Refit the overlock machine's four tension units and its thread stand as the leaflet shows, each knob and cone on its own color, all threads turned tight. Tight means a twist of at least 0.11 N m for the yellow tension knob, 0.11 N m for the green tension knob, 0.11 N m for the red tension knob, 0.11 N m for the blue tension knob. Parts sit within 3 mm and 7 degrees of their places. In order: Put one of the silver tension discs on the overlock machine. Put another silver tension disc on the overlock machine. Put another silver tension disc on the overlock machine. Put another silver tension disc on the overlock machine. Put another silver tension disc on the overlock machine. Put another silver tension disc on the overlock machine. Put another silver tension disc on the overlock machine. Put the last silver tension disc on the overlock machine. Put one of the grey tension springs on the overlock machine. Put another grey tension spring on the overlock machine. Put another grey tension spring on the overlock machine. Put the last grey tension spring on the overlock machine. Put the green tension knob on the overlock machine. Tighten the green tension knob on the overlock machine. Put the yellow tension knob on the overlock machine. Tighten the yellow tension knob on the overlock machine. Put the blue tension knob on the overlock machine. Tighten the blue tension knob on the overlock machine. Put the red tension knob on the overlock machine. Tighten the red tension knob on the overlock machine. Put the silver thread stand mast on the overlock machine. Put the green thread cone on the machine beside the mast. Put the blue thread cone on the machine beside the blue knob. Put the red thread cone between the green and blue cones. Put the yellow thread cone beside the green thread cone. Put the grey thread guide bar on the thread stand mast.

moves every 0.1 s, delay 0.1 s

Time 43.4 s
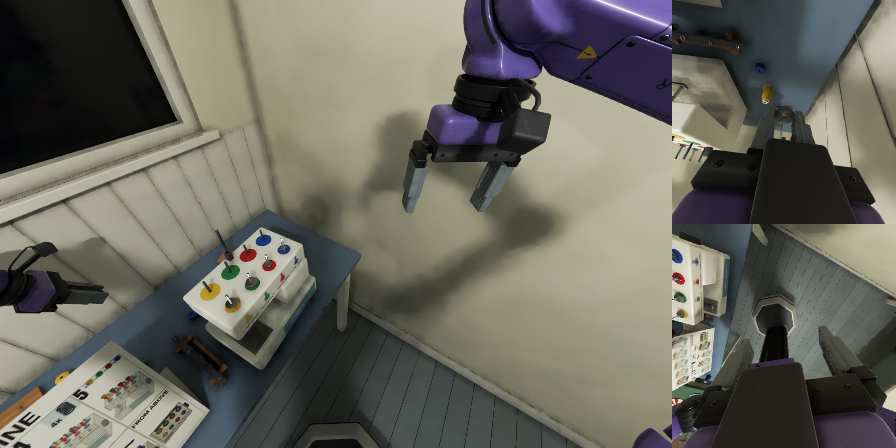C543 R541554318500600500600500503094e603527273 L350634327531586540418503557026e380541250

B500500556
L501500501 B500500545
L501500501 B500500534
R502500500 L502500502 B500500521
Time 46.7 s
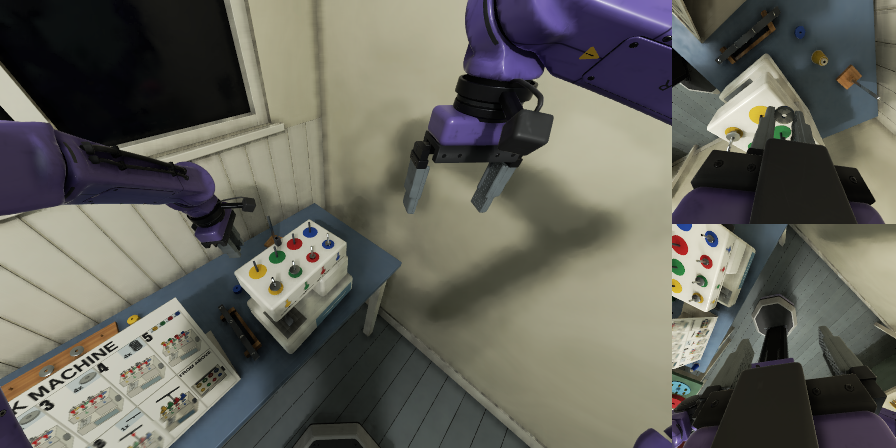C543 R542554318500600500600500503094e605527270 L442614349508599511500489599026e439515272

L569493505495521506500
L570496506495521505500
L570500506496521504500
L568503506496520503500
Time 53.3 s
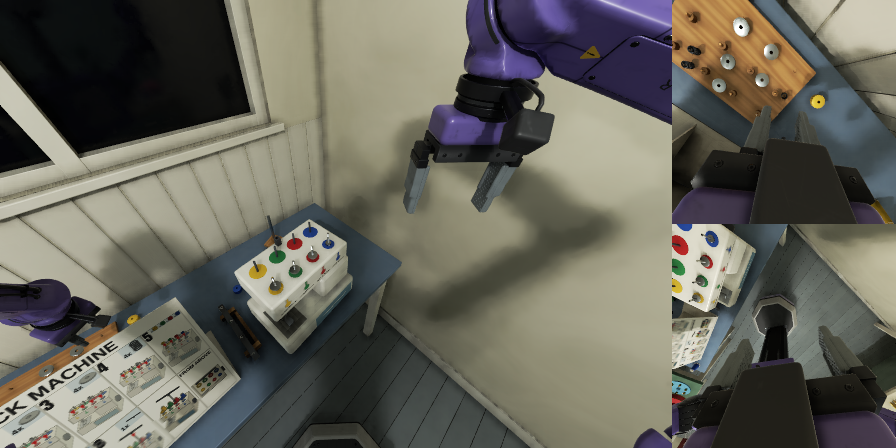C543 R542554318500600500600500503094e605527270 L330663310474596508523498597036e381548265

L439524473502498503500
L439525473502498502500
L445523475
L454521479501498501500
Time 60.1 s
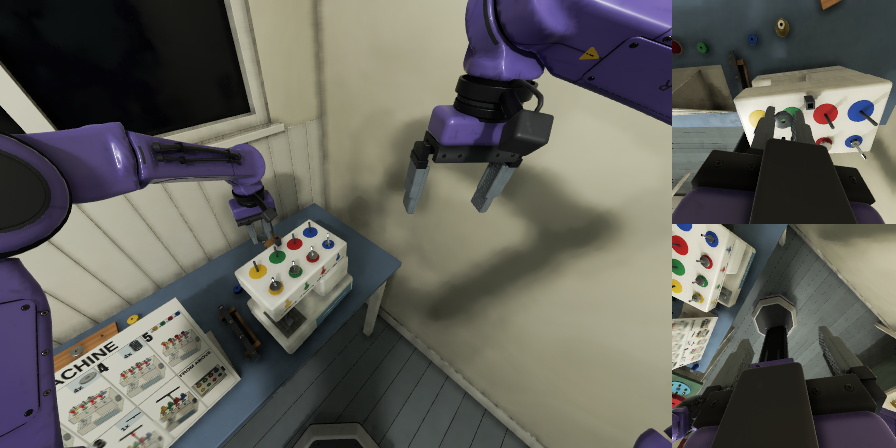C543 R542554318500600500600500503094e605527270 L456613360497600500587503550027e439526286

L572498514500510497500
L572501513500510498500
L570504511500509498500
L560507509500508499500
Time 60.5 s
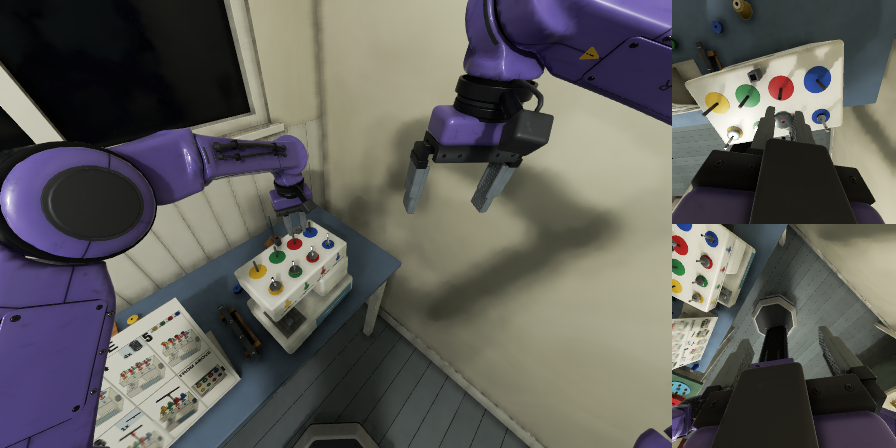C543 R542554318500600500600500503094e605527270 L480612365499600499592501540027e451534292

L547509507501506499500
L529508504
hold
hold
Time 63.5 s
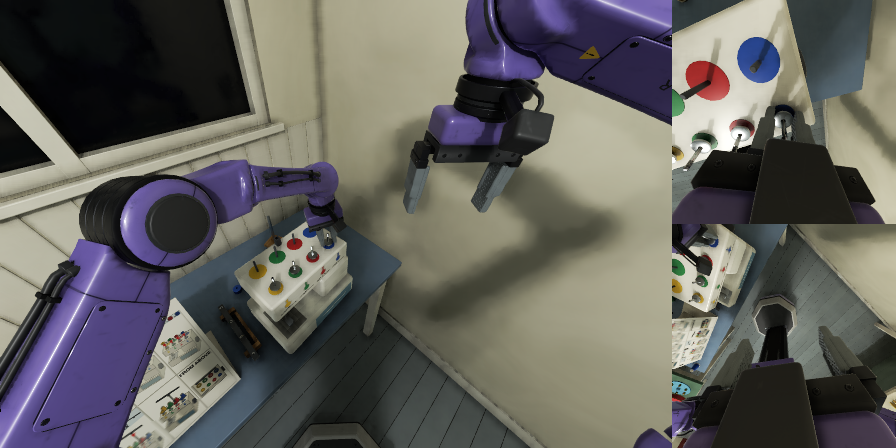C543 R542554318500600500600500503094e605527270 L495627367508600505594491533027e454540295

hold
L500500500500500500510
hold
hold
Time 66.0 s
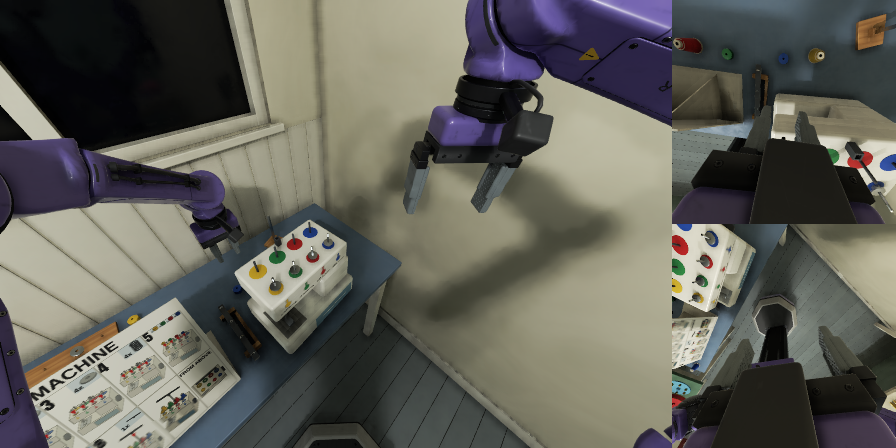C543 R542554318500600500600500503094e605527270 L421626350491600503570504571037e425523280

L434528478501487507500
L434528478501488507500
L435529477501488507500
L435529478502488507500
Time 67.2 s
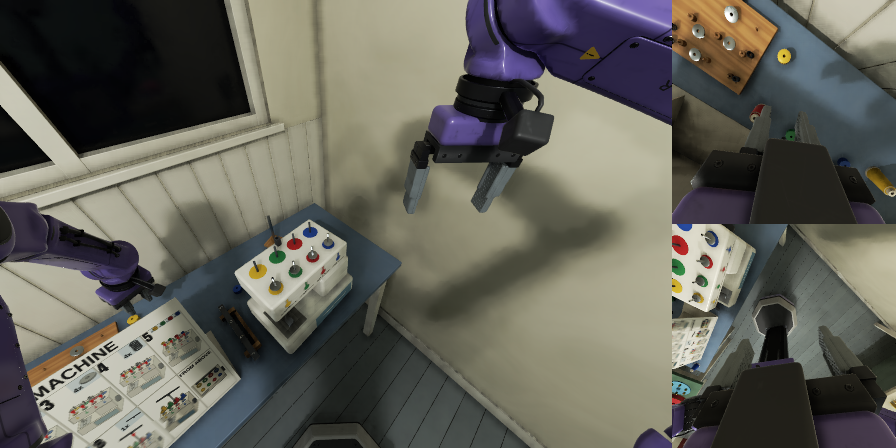C543 R542554318500600500600500503094e605527270 L356655327469595501532510594037e407538286

L436528475504489506500
L436528475504489506500
L436528475505489505500
L436528474505489504500
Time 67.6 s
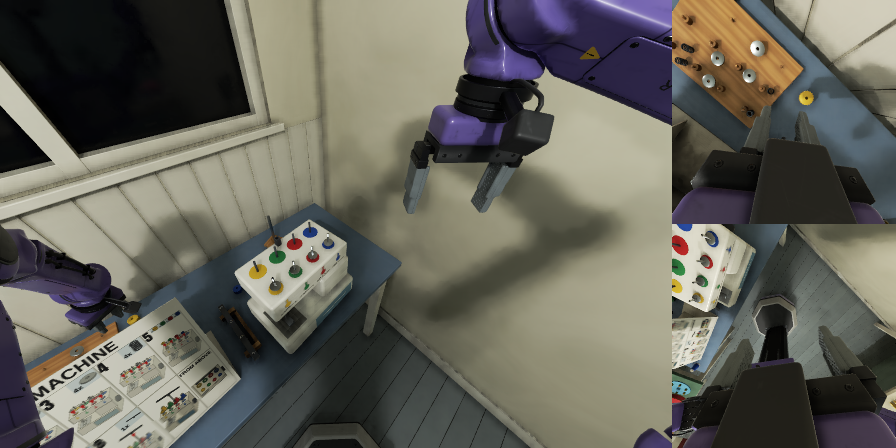C543 R542554318500600500600500503094e605527270 L335664318463593500519507598037e397550286

L439528475505489503500
L447526478504491502500
L459522484504493502500
L475514491
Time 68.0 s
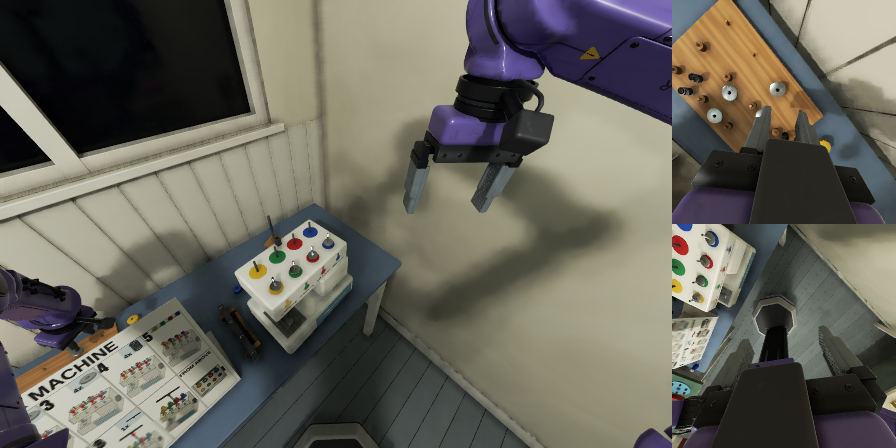C543 R542554318500600500600500503094e605527270 L316673310460592500507503600037e386562281

hold
hold
hold
L500500501500500500500
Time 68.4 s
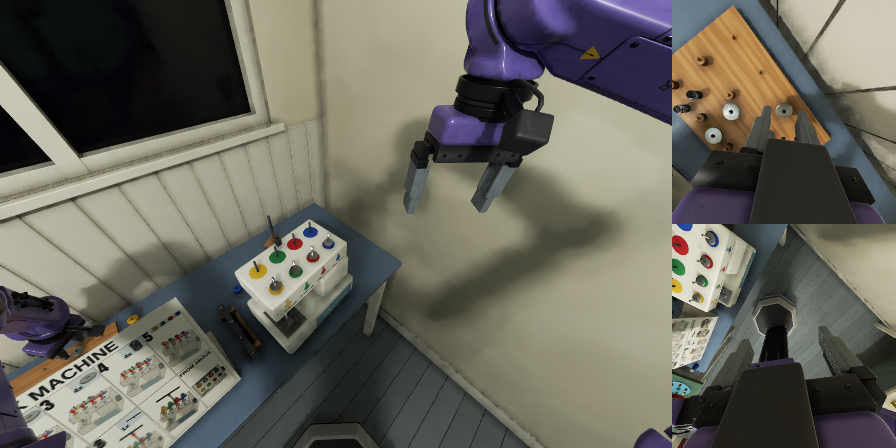C543 R542554318500600500600500503094e605527270 L311676308459591501505501600037e384565279

hold
hold
hold
L498507500499500500500
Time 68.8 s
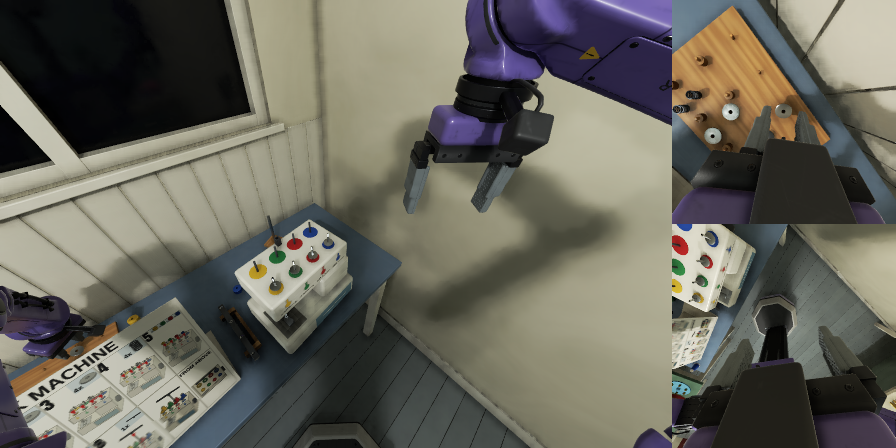C543 R542554318500600500600500503094e605527270 L311676309459591501505502600037e384565279

L496514500
L494518500499500499500
L494516500499500499500
L495512500
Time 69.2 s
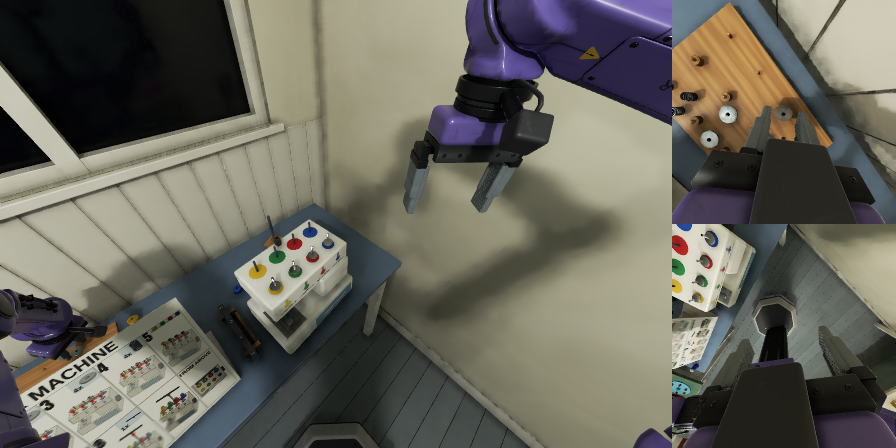C543 R542554318500600500600500503094e605527270 L310680309460592499505503600037e383571279

L497508500
hold
L499502500
hold
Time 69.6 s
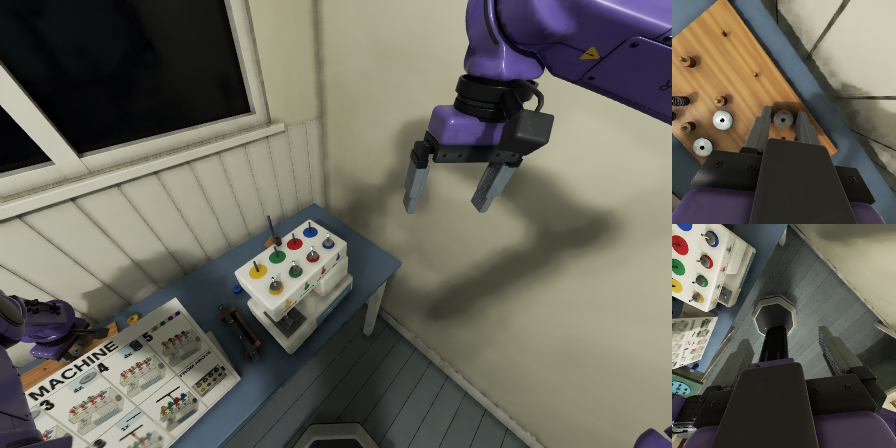C543 R542554318500600500600500503094e605527270 L309683309460592499505503600037e382574279

L500501500500500500464
L500500500
hold
hold
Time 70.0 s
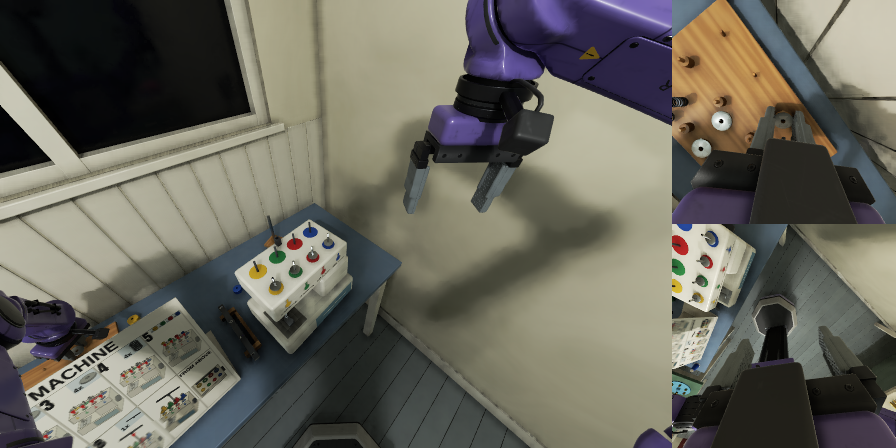C543 R542554318500600500600500503094e605527270 L309683309460592499505503600027e383574279

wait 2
L500488500
L503476501
L517468507499503500500e509463504
L533468513497507500500e517459511
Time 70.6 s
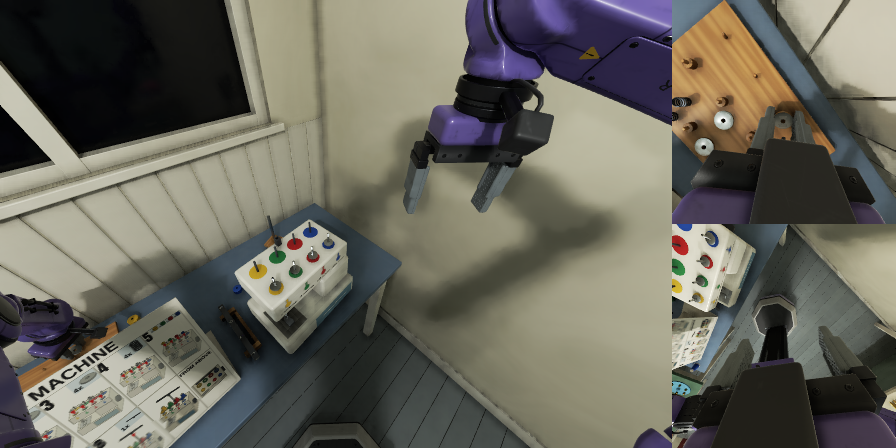C543 R542554318500600500600500503094e605527270 L309679309460592499505503600027e384568279

L548470520495510499500
L556471523494512499500
L561472524494512497500
L562472524494513497500
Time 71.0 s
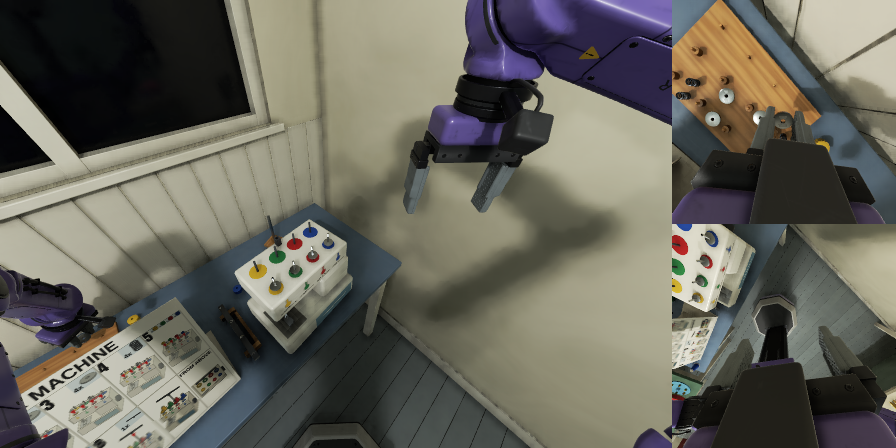C543 R542554318500600500600500503094e605527270 L324669315460592500516507598027e393554285

L563472524494513496500
L563472524494513495500
L563472524494513495500
L564472525495513495500e526471497
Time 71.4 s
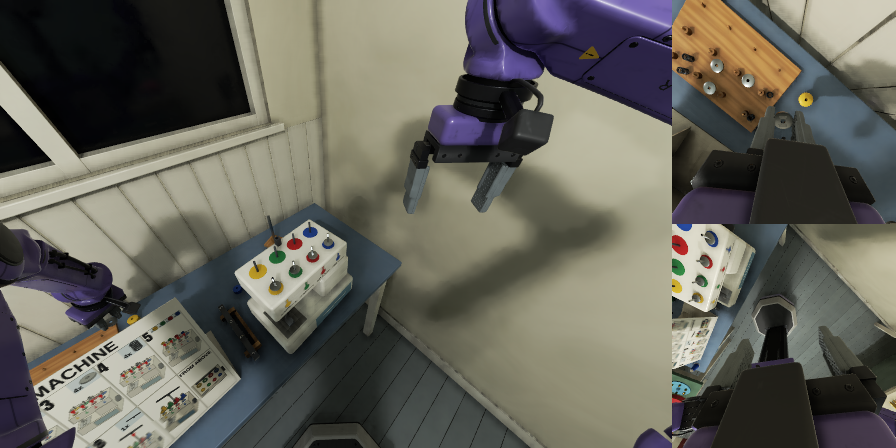C543 R542554318500600500600500503094e605527270 L344660323464593500531512594027e404542287

L564472525495514495500
L564471524495514494500
L563471524495514494500
L564471523495514494500
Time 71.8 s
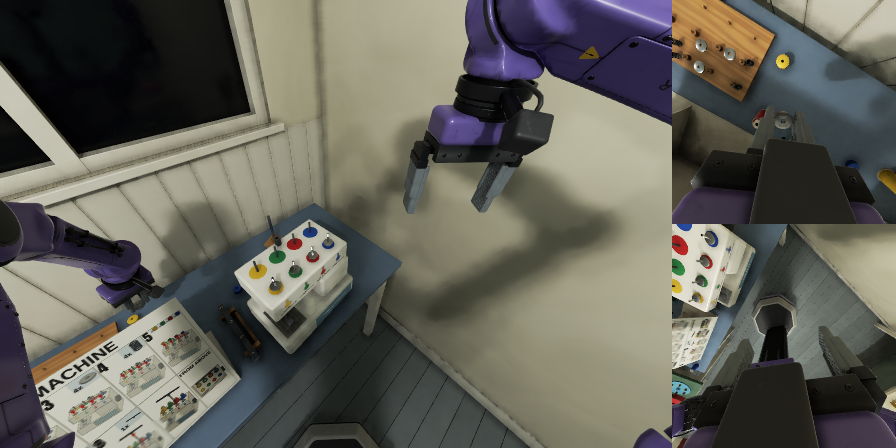C543 R542554318500600500600500503094e605527270 L365650331469595500546515588027e413533285

L564472524496514494500
L565472523496514494500
L564471523496514494500
L565471522496514494500e513488493
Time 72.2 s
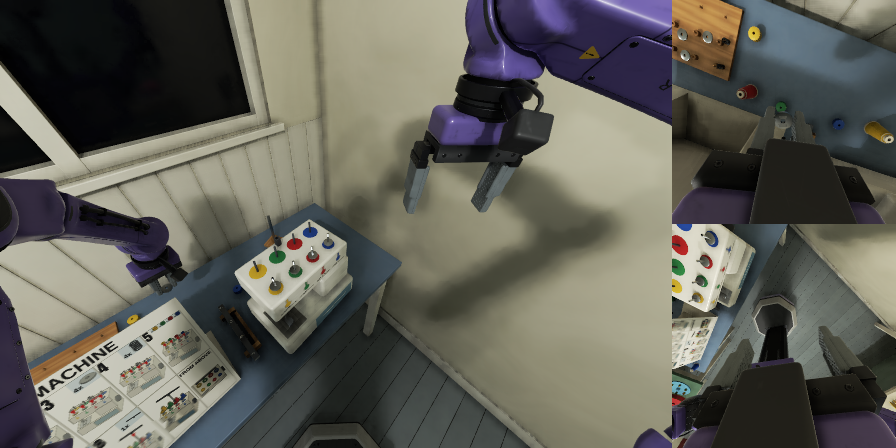C543 R542554318500600500600500503094e605527270 L386641339475597500560515579027e420527283

L565471522497514494500
L565472522497514494500
L565471522497514494500
L565472522497515494500
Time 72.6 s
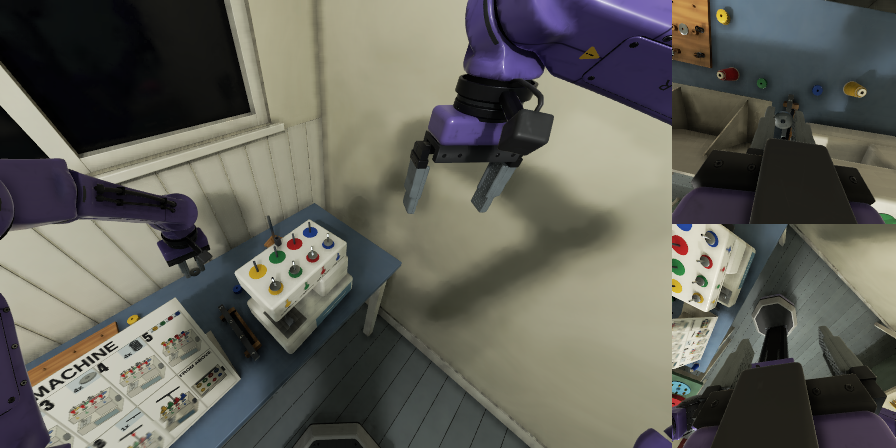C543 R542554318500600500600500503094e605527270 L407631347481598500573514567027e425524282

L566473521497515494500
L566474520498515493500
L566475519498514494500e513502505
L567476518499514494500
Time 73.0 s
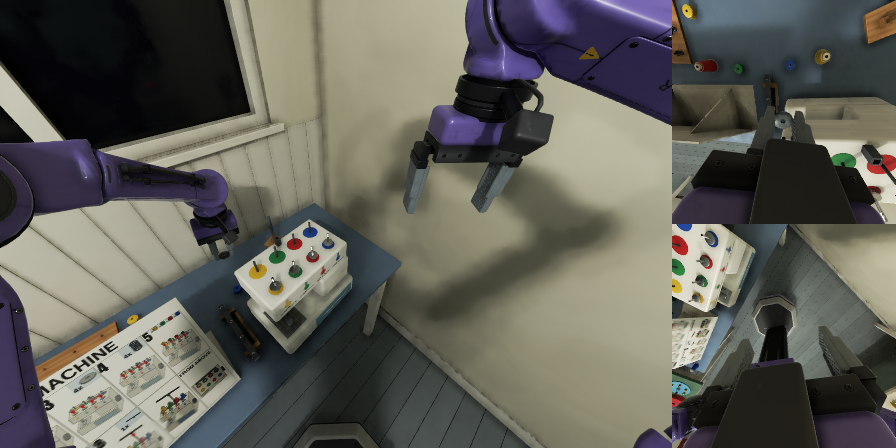C543 R542554318500600500600500503094e605527270 L429622354488599500584511554027e430524283

L567478518499515494500
L568480517499515494500
L569484516499515495500
L570487515499515495500
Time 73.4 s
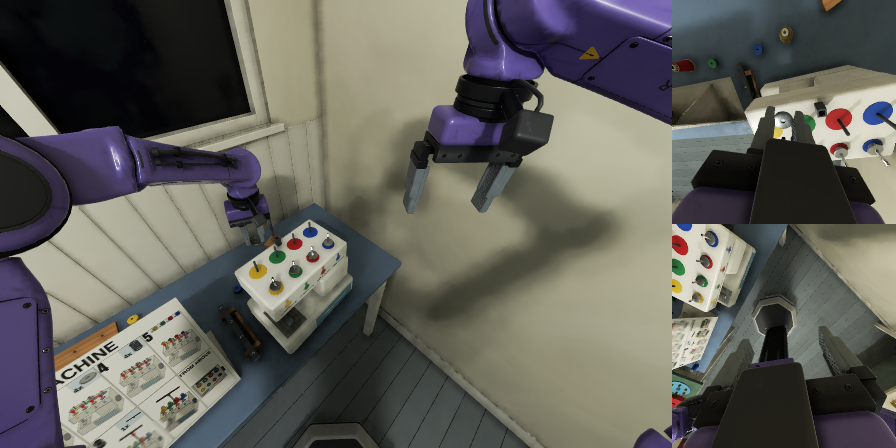C543 R542554318500600500600500503094e605527270 L451615360494600500592506539027e436526286

L571491514500515496500
L571495513500515496500
L571500512500514497500
L570504510500514497500
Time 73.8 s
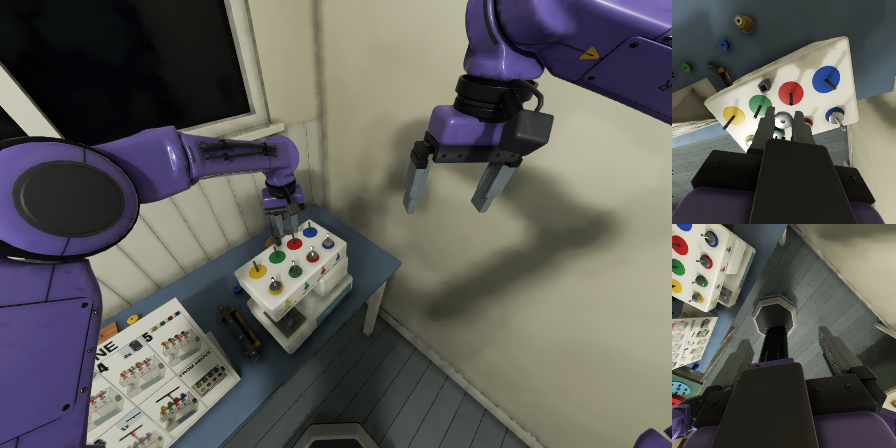C543 R542554318500600500600500503094e605527270 L474612364498600499597502522027e447532291

L560508508500512498500
L547510505501509499500
L528509503501505499500
hold
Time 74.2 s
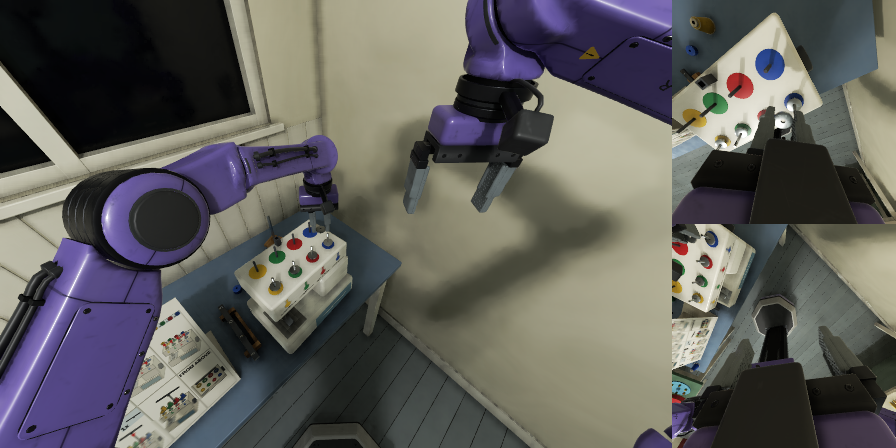C543 R541554318500600500600500503094e604527270 L493614367499600499600501509027e456540295

hold
hold
hold
hold
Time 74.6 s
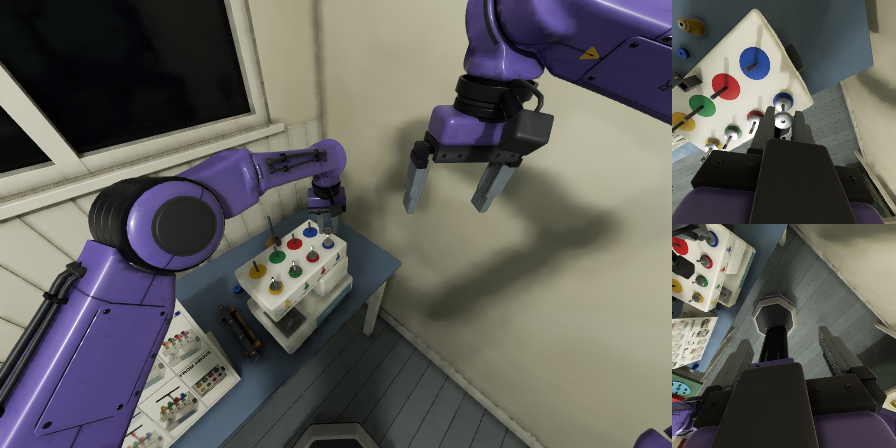C543 R542554318500600500600500503094e605527270 L496615367500600500600500508027e457541295

L500502500
L499505501
L499508500
L499510500
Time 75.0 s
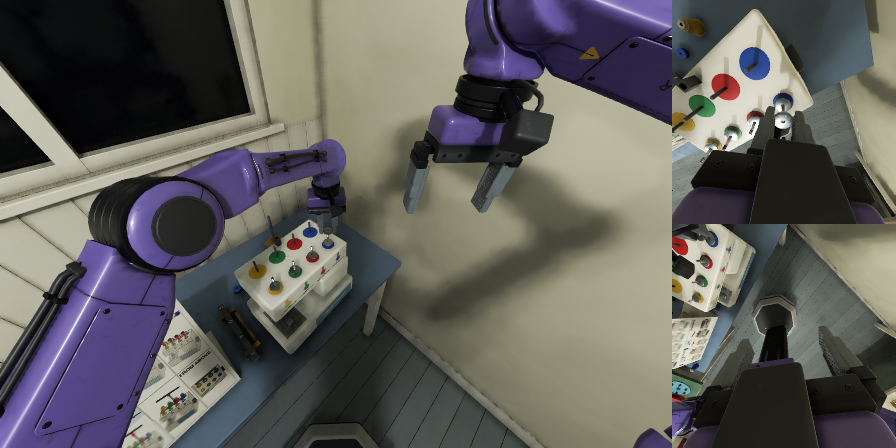C543 R542554318500600500600500503094e605527270 L495616367500600500600500508027e457541296

L500515500e498506504
L500520500
L500522500
L500520500
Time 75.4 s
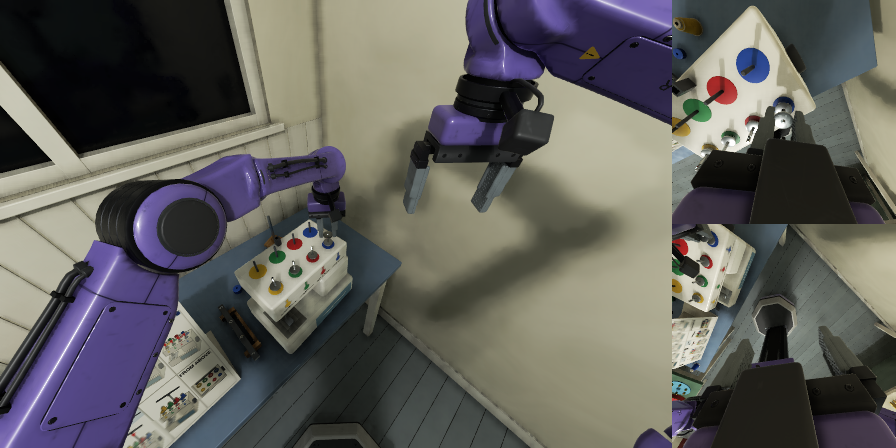C543 R542554318500600500600500503094e605527270 L495621367500600500600500508027e456543297

L500513500
hold
hold
hold
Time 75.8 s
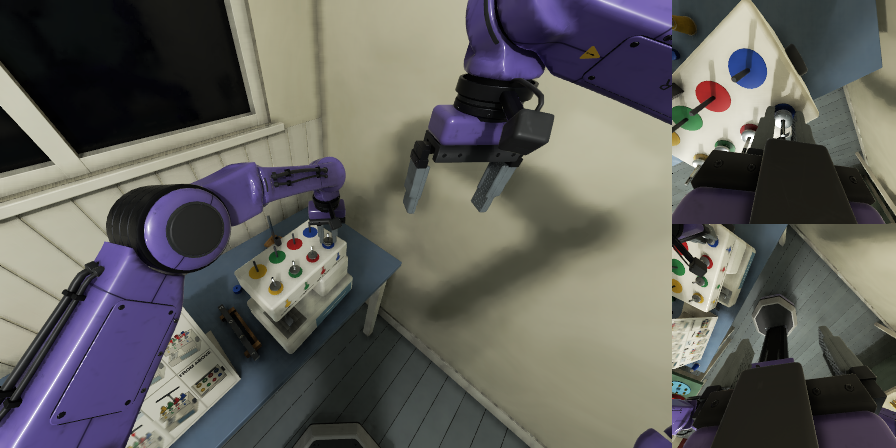C543 R542554318500600500600500503094e605527270 L495625367500600500600500508027e457545297

L500500500500501500510
hold
hold
hold
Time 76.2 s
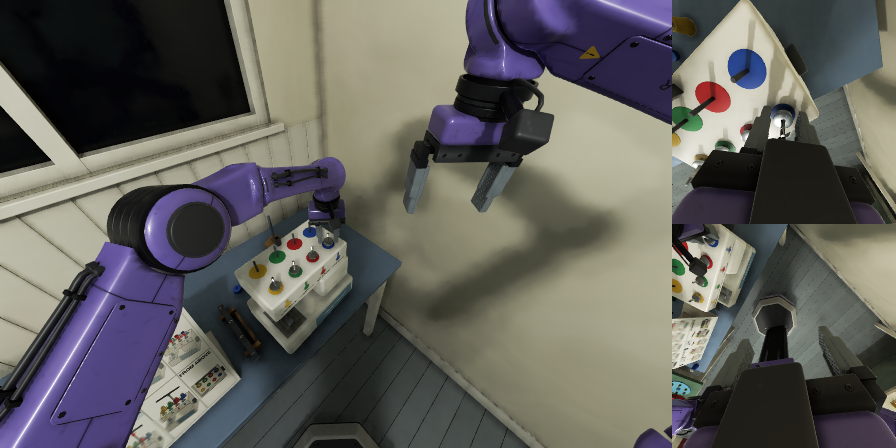C543 R542554318500600500600500503094e605527270 L495625367500600500600500507037e457545297

L500497500
L500486500
L499473500500499500500
L493462499500498500500
L484461497500495500500
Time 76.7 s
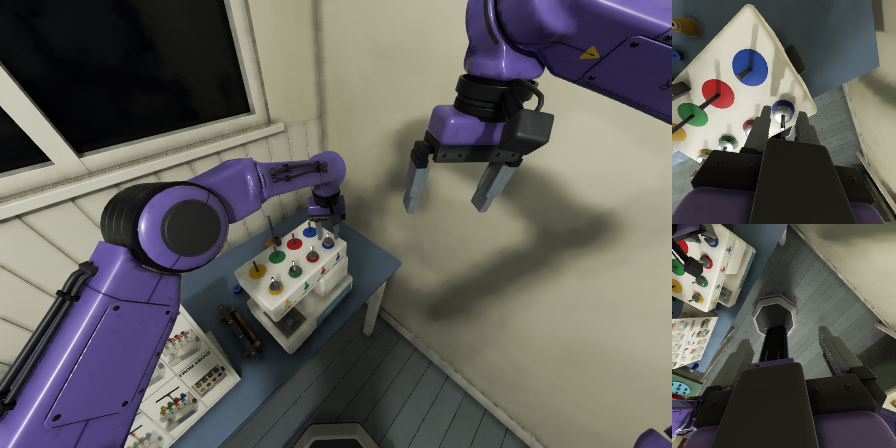C543 R542554318500600500600500503094e605527270 L495619367500600500600500508037e456542296

L466469495500490500500
L448481492500485500500
L435493490500482500500
L430501488499480500500e462475484
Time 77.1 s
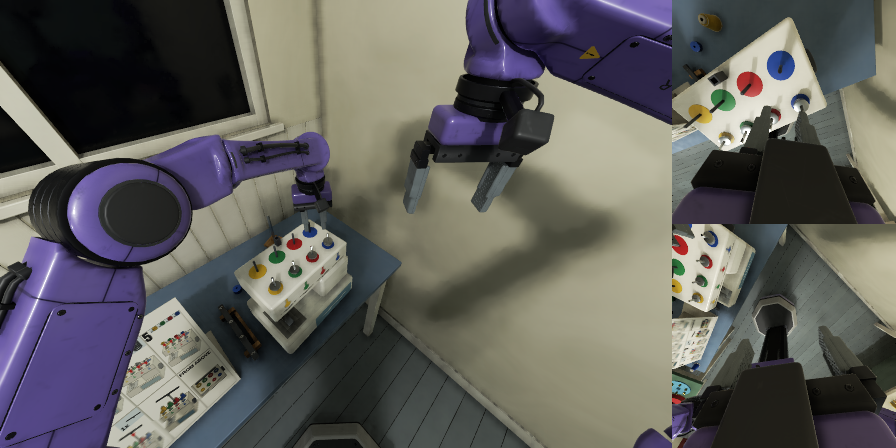C543 R542554318500600500600500503094e605527270 L481610365500600501598500522037e448532291

L431507486499480500500e463480485
L432511485499479500500e465484486
L433516483500479501500e468487485
L434519482500479501500e471489486
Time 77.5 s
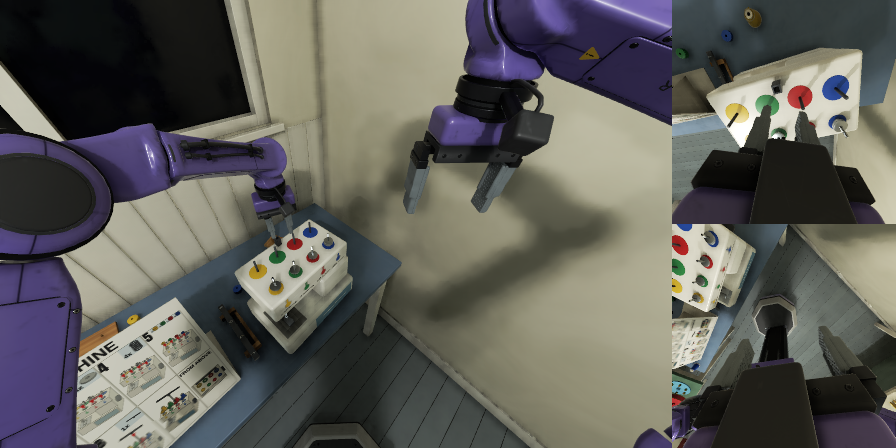C543 R542554318500600500600500503094e605527270 L458614361501600500590499545037e436526286

L435521481500480500500
L436523480499480500500
L436525479499480500500
L437527479500480501500
